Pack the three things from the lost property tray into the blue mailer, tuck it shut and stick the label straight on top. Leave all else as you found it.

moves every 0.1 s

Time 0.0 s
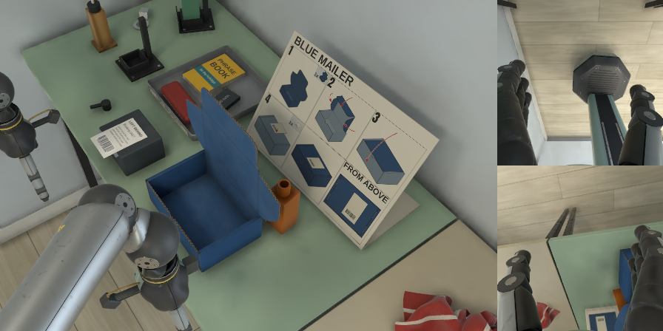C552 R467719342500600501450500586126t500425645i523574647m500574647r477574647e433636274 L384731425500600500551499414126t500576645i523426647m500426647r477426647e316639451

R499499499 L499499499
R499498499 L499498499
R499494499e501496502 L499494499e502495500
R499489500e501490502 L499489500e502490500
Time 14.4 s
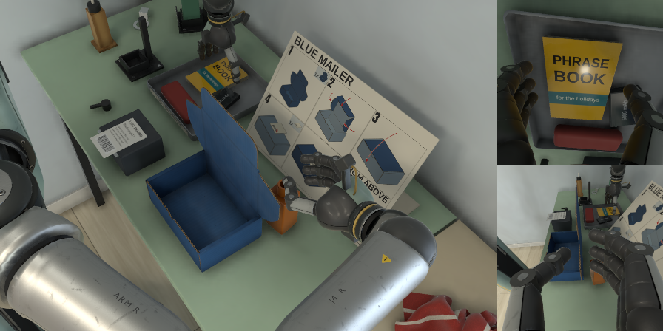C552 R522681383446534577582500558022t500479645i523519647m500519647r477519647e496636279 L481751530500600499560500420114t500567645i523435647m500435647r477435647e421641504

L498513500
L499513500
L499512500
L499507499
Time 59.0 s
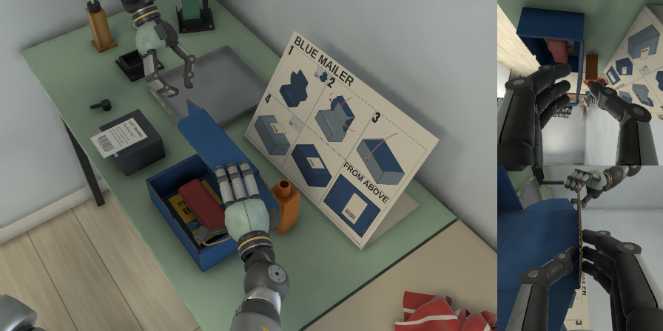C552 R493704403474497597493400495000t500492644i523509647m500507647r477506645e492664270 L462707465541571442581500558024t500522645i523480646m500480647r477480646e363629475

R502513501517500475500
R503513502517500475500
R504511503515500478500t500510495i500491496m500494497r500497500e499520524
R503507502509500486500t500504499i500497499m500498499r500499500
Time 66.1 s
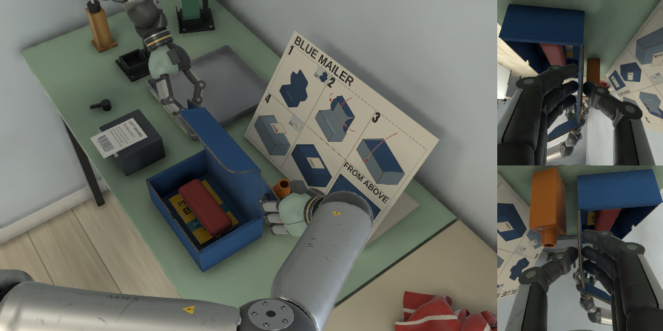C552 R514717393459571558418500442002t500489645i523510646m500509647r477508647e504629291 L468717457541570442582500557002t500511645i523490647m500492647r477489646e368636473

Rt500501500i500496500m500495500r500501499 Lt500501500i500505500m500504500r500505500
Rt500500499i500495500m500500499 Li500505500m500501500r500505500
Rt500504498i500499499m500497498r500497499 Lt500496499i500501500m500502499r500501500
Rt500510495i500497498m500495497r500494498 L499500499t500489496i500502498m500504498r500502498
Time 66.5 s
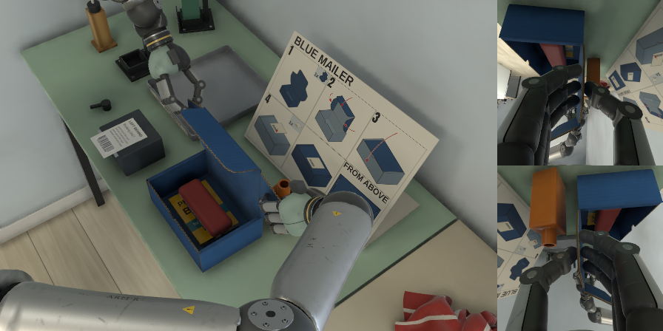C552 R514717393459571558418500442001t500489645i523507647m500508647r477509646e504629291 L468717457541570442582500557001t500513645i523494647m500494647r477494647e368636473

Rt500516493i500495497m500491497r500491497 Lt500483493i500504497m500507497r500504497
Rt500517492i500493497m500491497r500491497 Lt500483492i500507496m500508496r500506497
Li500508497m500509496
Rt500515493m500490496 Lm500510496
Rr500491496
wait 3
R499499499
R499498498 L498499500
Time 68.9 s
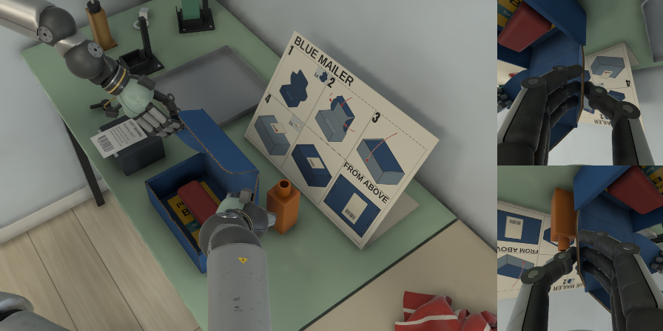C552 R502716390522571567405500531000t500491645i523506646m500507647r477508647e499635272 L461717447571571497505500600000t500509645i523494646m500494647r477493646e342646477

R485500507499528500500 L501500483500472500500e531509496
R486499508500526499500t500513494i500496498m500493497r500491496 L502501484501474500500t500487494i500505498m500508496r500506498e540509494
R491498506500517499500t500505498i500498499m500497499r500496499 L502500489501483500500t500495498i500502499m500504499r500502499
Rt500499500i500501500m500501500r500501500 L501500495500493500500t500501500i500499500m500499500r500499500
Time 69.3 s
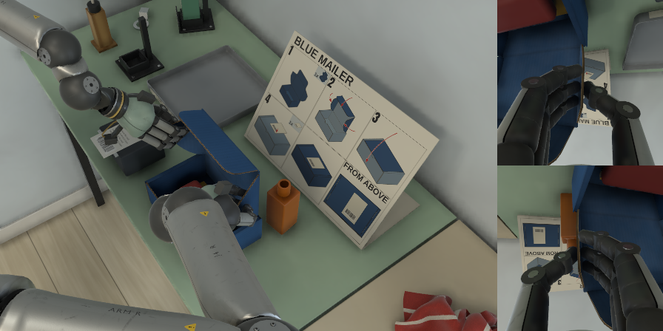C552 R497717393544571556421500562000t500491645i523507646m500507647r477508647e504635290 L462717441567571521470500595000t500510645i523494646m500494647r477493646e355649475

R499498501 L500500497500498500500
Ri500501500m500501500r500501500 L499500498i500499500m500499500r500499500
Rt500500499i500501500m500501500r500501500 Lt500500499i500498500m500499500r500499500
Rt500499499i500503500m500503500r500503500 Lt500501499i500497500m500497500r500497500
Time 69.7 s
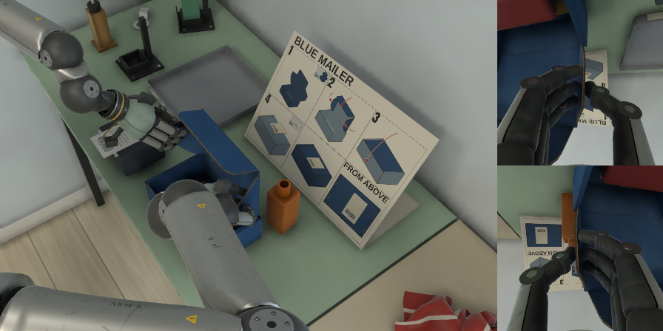C552 R497716393544571555422500563002t500488646i523508646m500508647r477509647e504635292 L462717441567571522469500595001t500512645i523493646m500493647r477492646e356649475

Rt500496499i500506500m500506500r500505500 Lt500504499i500494500m500494500r500495500
Rt500495499 Lt500505500m500494500
Lt500504500i500495501
Lt500503500r500498501
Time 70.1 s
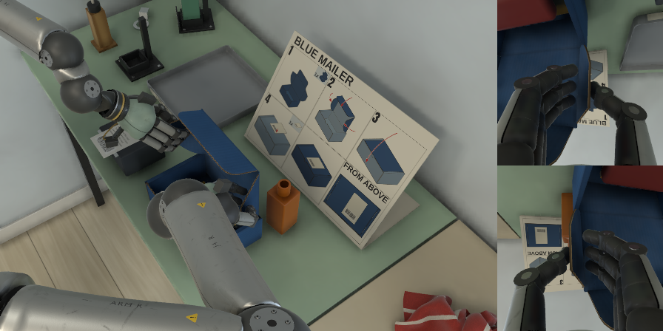C552 R497716393544571555422500563013t500483645i523513646m500513647r477513647e504635292 L462718441567571522469500595012t500518645i523488646m500487647r477488646e356649475

hold
hold
Rt500502499 Lt500498500
Rt500503499
R498499500t500501499i500503500m500502499r500503499 Lt500499499i500498500m500497500r500497500
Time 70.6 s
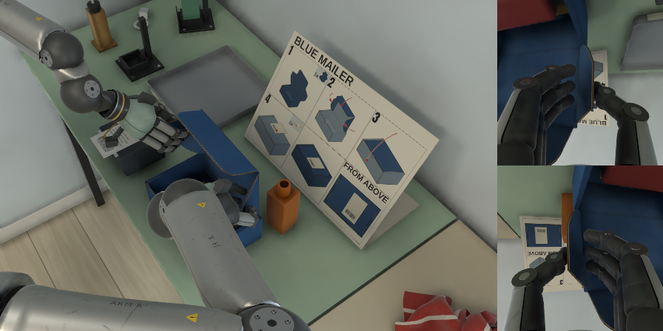C552 R497716393544571555422500563015t500481645i523513646m500514647r477514647e504635292 L462718441567571522469500595015t500520645i523486647m500486647r477486647e356649475

R495499500501496500500t500497500i500506501m500506500r500506500 L499499495500505499500t500503499i500494500m500494500r500494500
R492499501501489500500t500493500i500509501m500509500r500509500 L498499489500510499500t500507499i500491500m500491500r500491500
R490499500501486499500t500489499i500511500m500511500r500511500 L497499487500512499500t500511499i500489500m500489500r500489500
R490499501501486499500t500486499i500512500m500512500r500512500 L498499486500513498500t500514499i500488500m500488500r500488500
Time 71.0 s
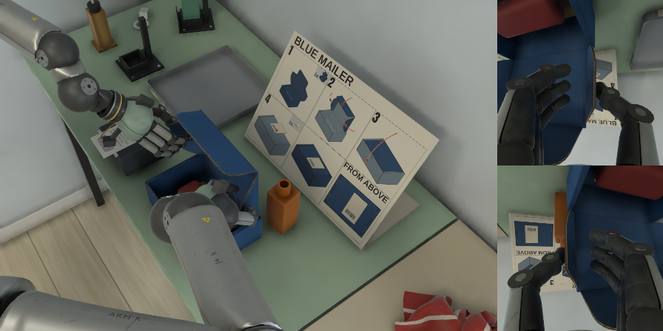C552 R494716394537570560415500552029t500474645i523521647m500522647r477522647e503636286 L462718438570570514480500598031t500527645i523478647m500479647r477478647e353649476

R492500502502485499500t500484498i500512500m500512500r500512500 L499500489500514498500t500515498i500488500m500488500r500488500
R493499503503483500500t500484498i500511500m500511500r500511500 L500500491500516498500t500515498i500489500m500489500r500489500
R493499503503483500500t500488498 L501499493500516498500t500511498
R494499503503484499500t500493499 L501499493500516497500e491497501
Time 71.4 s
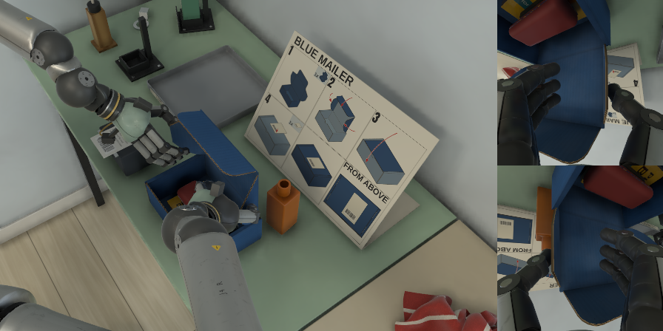C552 R491716395523568570405500531060t500456643i523534647m500534647r477534647e501637277 L462718433573568499502500600061t500545643i523466647m500466647r477466647e347649476

R494500503502484499500t500498500 L500500493499516497500t500501500
R494500503502483500500t500502501 L500500494499517498500t500497501
R495499503503483500500t500505501 L501500495499517498500t500495502
R496500503503483500500t500507501 L501500496499517497500t500493502
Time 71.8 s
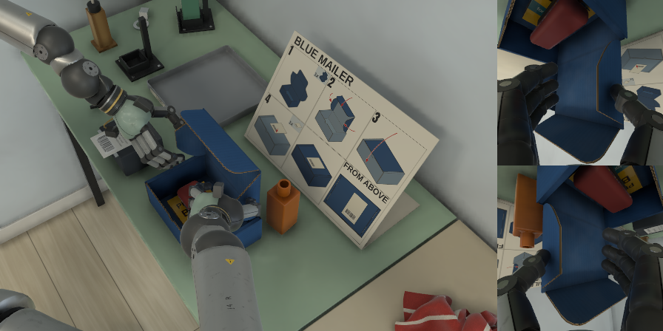C552 R489716396506566575400500507065t500453643i523536647m500536647r477536647e499637273 L463717431573565481526500597065t500547643i523464647m500464647r477464647e344648477

R497500502503483500500t500508501 L501500497499517498500t500492502
R498500502503483500500t500509501 L501500498499517498500t500491501
R499500502502483501500t500509501 L501500498498517498500t500491501
R498499502502484501500t500509501e504495510 L501500499498516498500t500492500
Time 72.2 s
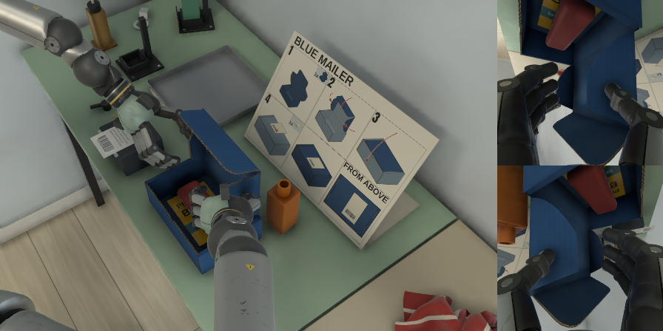C552 R488717397486563577402500482059t500459644i523536647m500536647r477536647e499637273 L463718429568562462549500587058t500541645i523464647m500464647r477464647e344648477

R499499502502489500500t500507501 L500499500499511499500t500494500
R499499501t500505501
hold
hold
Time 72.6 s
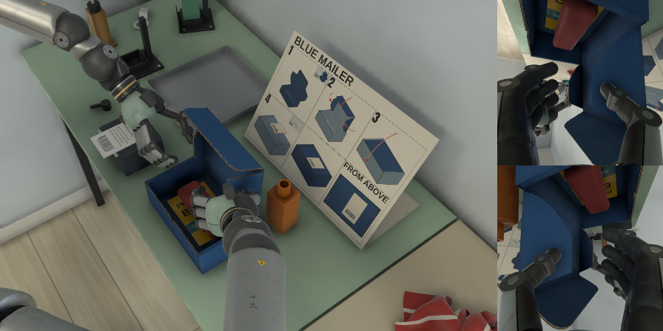C552 R488716397479561576404500473052t500466645i523536647m500536647r477536647e500636274 L463718430565562455557500582054t500536645i523464647m500464647r477464647e346647477

Rt500501500
Rt500499500 Lt500500499
R500500499 Lt500501500
R503500490500499500500t500497499 L492499507500501499500
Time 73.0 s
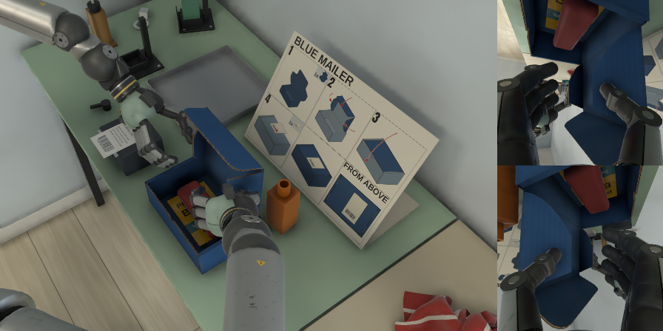C552 R488716397479561576404500473052t500466646i523536647m500536647r477536647e500636274 L463718429565562455557500582053t500535645i523464647m500464647r477464647e346647477

R508499478501498499500 L482499516501502498500t500502500e483494502
R514496475506492496500t500497499 L480496523502508493500t500503500
R518493479512485492500t500497500 L485493525503515486500
R521492482515481490500 L490492527504519483500
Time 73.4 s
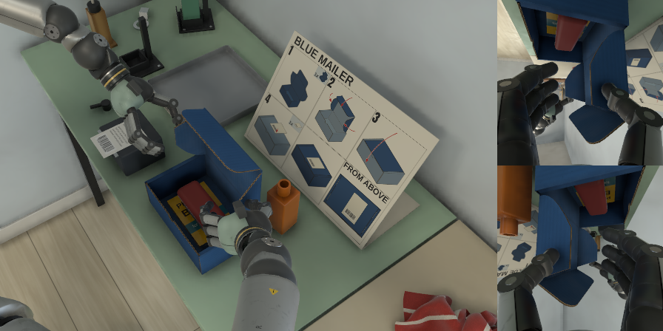C552 R494715388473556579408509462055t500463645i523536647m500536647r477536647e496636266 L456716438565556449566491574055t500538645i523464647m500464647r477464647e338646477

R522492485515480489500t500499500 L493493527505520482500t500501500
R523494490515480489500 L499493526505520481500t500499500
R521496497516480489500 L504495522505520481500
R521498505516480489500 L512498519505521481500
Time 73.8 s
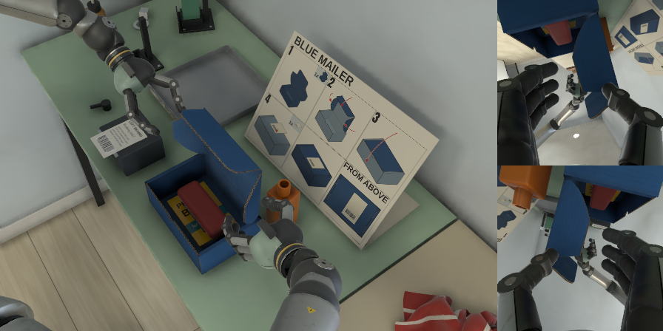C552 R503712384457543580426535442056t500462645i523536647m500536647r477536647e497637268 L456713449561543434579465550056t500538645i523464647m500464647r477464647e341646477

R522500512516480489500 L519500516505520482500
R522502516516480489500 L523501515505520482500
R521502516516480489500 L523501515505520482500
R513500511511487493500 L515500510503514487500
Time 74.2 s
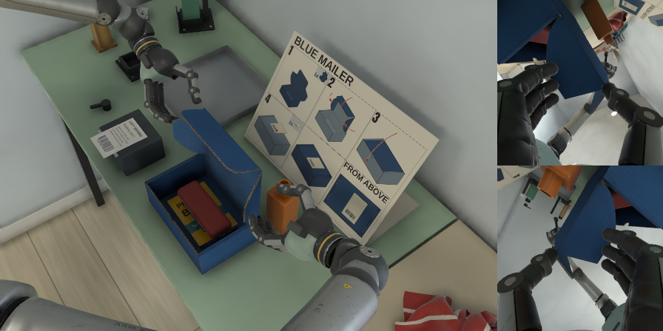C552 R513713390440533573453560435056t500462645i523536647m500536647r477536647e503643286 L465714456549533419577441522055t500537645i523464647m500464647r477464647e363648474

R504499504504495497500
L497498499
hold
hold
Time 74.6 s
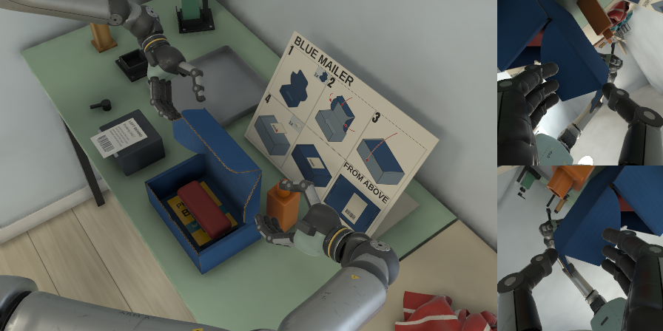C552 R514712391438532571458563435056t500462645i523536647m500536647r477536647e503644289 L466713456547532417575437518055t500537645i523464647m500464647r477464647e367649472

L500500500
hold
R500500501
hold
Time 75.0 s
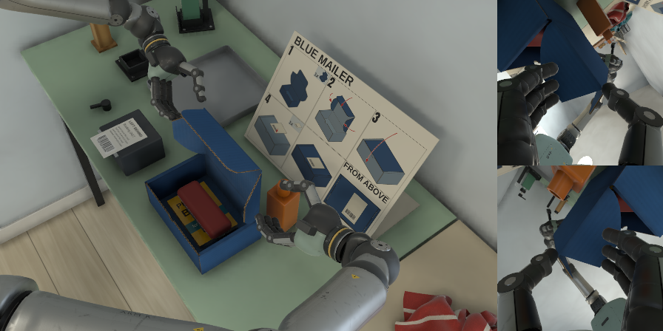C552 R514713391438532571458563435056t500462645i523536647m500536647r477536647e503644290 L466714456547532417576437519055t500537645i523464647m500464647r477464647e367649472

hold
hold
hold
R491499508 L504499489
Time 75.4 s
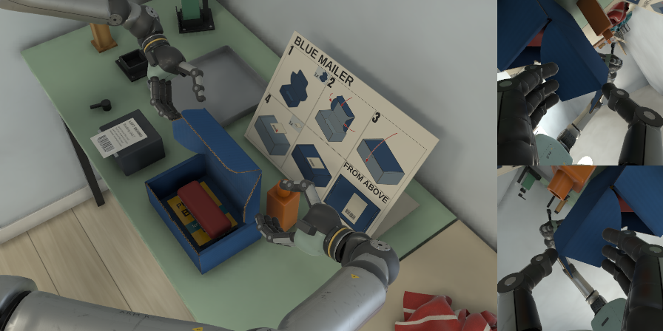C552 R514713391438532571458563435056t500462645i523536647m500536647r477536647e503644290 L466714456547532418575437519055t500537645i523464647m500464647r477464647e367649472

R482499516 L509499478
R478499519 L510499474
R479499517500501500500 L509499476
R480499514 L506499477
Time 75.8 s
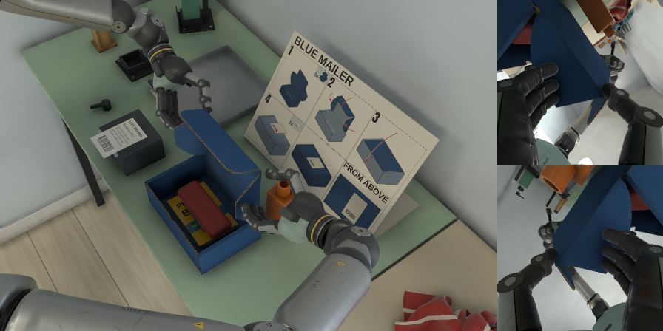C552 R506713399438532572458563435056t500462645i523536647m500536647r477536647e503644292 L471714447547532417576437519055t500537645i523464647m500464647r477464647e368650472

R482499508500500499500 L502500481501500499500
R484500500504500494500 L494501486505500494500
R484502493508500489500e499494489 L488502488508500489500r500500499
R484503490509500487500e499493489 L484503490509500486500
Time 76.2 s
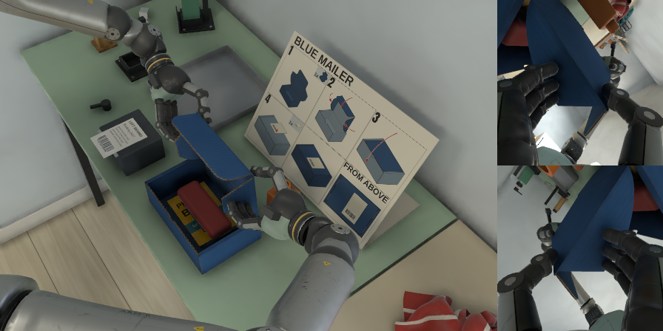C552 R500714399440533573463570439056t500462645i523536647m500536647r477536647e503642289 L470714440549533420570430514055t500537645i523464647m500464647r477464647e364649473

R485503491510500487500e498496487 L484504490509500486500t500501500
R486505491510501487500r500499500e496503484 L485505490508500486500
R487506490509500487500e496504485 L486506490509500486500
R487507491509500487500e496505486 L487508490509500487500r500500501
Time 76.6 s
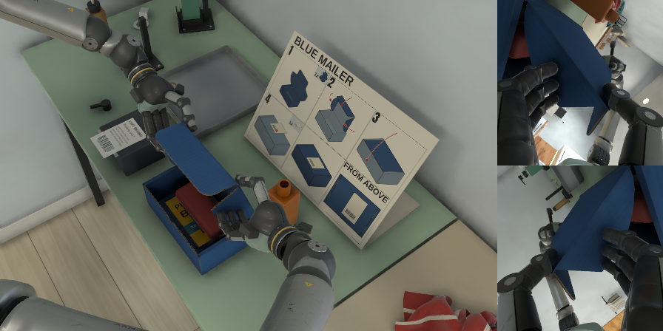C552 R494716396447533578478584450056t500462645i523536647m500536647r477536647e502641282 L464717437556533424554416503057t500539645i523464647m500464647r477464646e354648475

R487508491510500486500t500501500e495509486 L487509491509500486500t500499500
R487509491510500486500e495509487 L487509491509500486500t500498500i500500499
R488510492509500487500e496508491 L488510492509500486500
R488511493509500487500 L488511492509501486500
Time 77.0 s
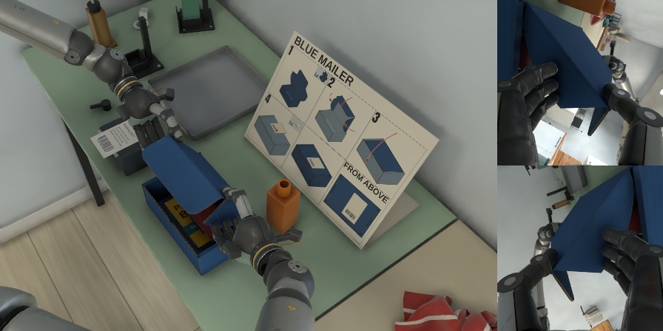C552 R490720392454531583497593463056t500462645i523536647m500536647r477536647e500645275 L459721433563532429536407490057t500539645i523464646m500464647r477464647e348650476

R489511493510500487500 L489512493509501486500t500497500
R490512493510500487500 L490513493509500486500
R491512494509501487500e496513494 L491512494508500488500i500500501e497508498
R494507496505501492500e496510495 L493507496505500492500t500497500e500504499
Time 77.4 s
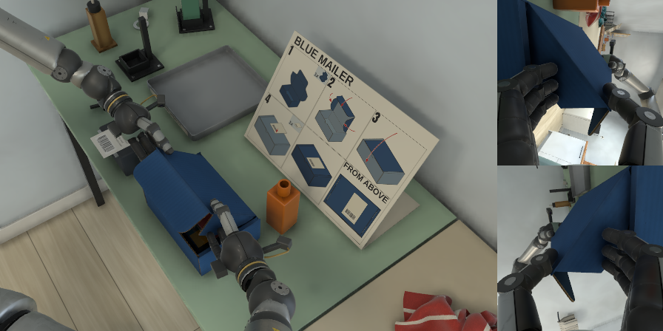C552 R486726389460528587515596477056t500462645i523536647m500536647r477536647e498649273 L455726430568528433517404477057t500539645i523464646m500464647r477464647e345653476

R497502498
Lt500497500
hold
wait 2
R498498500 Li500501499
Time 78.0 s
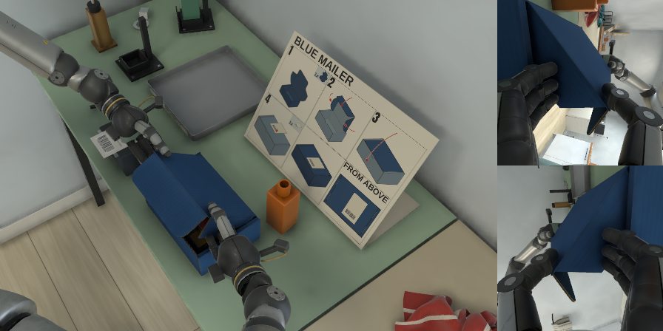C552 R485726389461527588517596478056t500462645i523536647m500536647r477536647e497650272 L455727430569528433515404476056t500538645i523464647m500464647r477463647e345653476

R497498500 Lt500497499r500501499
hold
R498499499
hold
Li500499501
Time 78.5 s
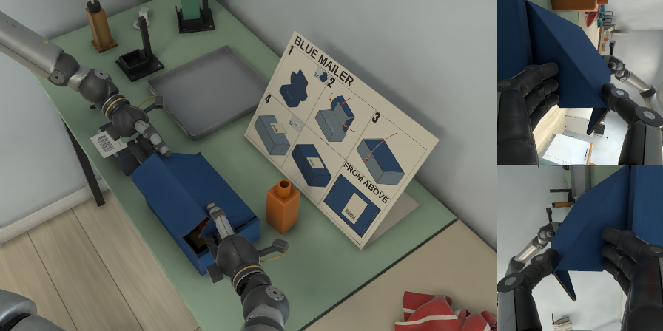C552 R485726389461527588517596478056t500462645i523536647m500536647r477536647e497649272 L455727430569528433515404476056t500537645i523465646m500463647r477464646e345653476

R501496497501499500500 Lt500498500
R506487489
R510480483500499500500 Lt500499500m500501499
R509479483497501500500
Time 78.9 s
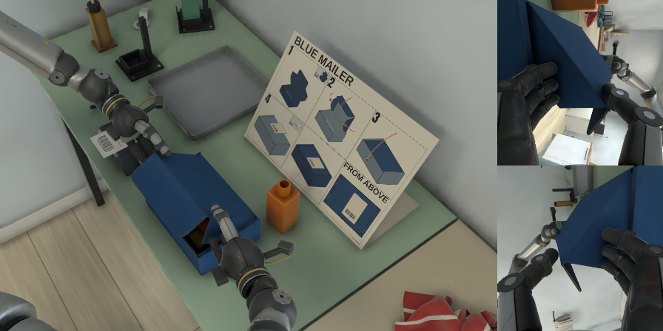C552 R487723386460527588517596478056t500462645i523536647m500536647r477536647e496646267 L455727430569527433515404476056t500537645i523464647m500463647r477464646e345653476

R504481488494504502500
R499480493488509504500 Lr500500501
R494480498483513505500 Lm500500501
R491481501480516505500
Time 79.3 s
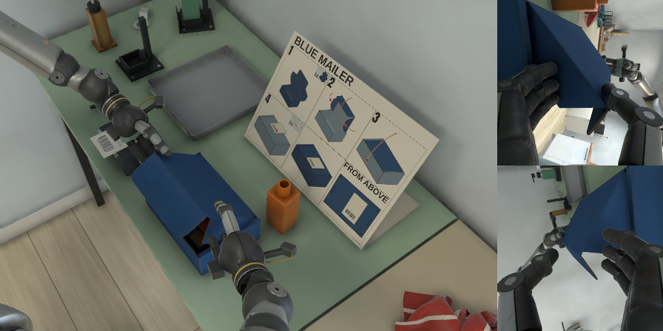C552 R488714381469540586508592461055t500462645i523536647m500536647r477536647e492639257 L455727430569527433515404476055t500537645i523463647m500464646r477464647e345653476

R490482503478517505500
R489482505477518506500 Lt500499500
R488483506477519506500
R487485508478519506500
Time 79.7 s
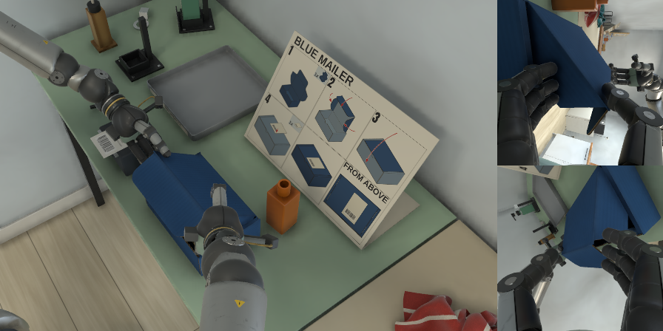C552 R484707383487565575486573433055t500462645i523536647m500536647r477536647e492634257 L455727430569527433515404476055t500537645i523464647m500464647r477464647e345653476

R488489509478518506500e523477545
R488492511479517506500e525471559
R487495513480516505500
R486500515481516505500 Lm500500499
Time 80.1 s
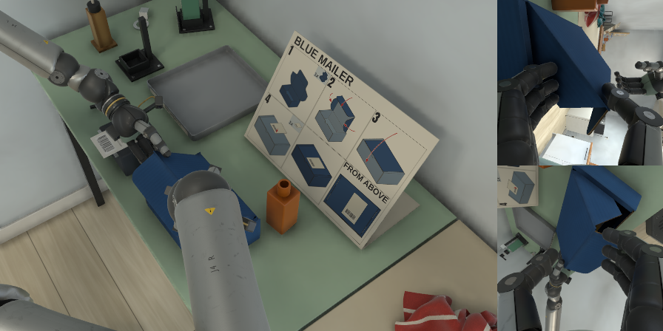C552 R479704387497584554462549421055t500462645i523536647m500536647r477536647e501623279 L455727430569527433515404476055t500537645i523464647m500464647r477464647e345653475

R485502516481516505500 Lt500499500
R483504519480517505500
R483506520479517505500 Lr500500499
R483506520479517506500e487485578
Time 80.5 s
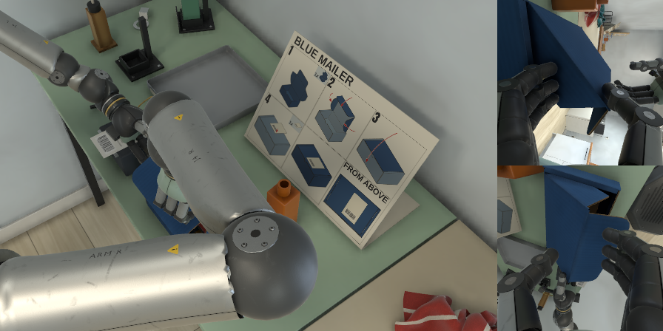C552 R473706395501596527440522423055t500462645i523536647m500536647r477536647e503615311 L455727430569527433515404476055t500538645i523464647m500464646r477464647e345653475

R483506520479518505500 Lt500499500m500500501
R484506518481517505500
R486508514486513504500e481497548
R491513507492508501500e485496532
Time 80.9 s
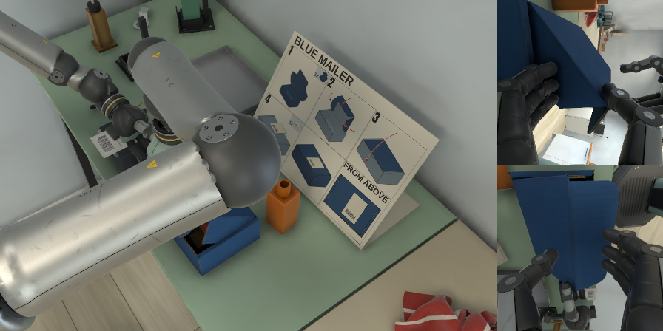C552 R466710402496600500422497437055t500462645i523536647m500536647r477536647e495612338 L455727430569527433515404476056t500538645i523464647m500464647r477464646e345653476

R496517502498503497500e493502517
R498519498502501496500e499509507
R499517497503500497500
R499509498502500498500
